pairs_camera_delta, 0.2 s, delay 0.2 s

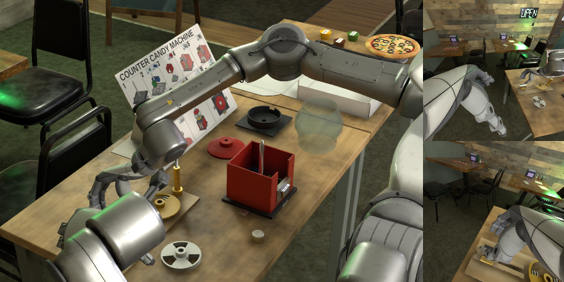R -237 171 1532, -19 95 23, -86 -27 44, 43, tips 14 21 134, 25 80 136, 6 81 135, -11 82 131. L -151 161 1049, 22 44 87, 91 22 -34, 104, tips 9 10 133, 25 -112 135, 6 -113 135, -11 -113 131. Base. Camera 1092, 0 -84 -54

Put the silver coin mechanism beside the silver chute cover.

R: position x=+1 y=+19 z=+13 rotation rx=+0.0 ry=-0.2 rz=+0.4 grip=+1 thumb thumb_x=+0 thumb_y=-1 thumb_z=+0 index index_x=+0 index_y=+0 index_z=+0 middle middle_x=+0 middle_y=+0 middle_z=+0 ring ring_x=+0 ring_y=+0 ring_z=+0 | L: position x=+0 y=+0 z=+0 thumb thumb_x=+0 thumb_y=+0 thumb_z=+0 middle middle_x=+0 middle_y=+0 middle_z=+0 | base forward=+0 left=+0 turn_left=+0.0
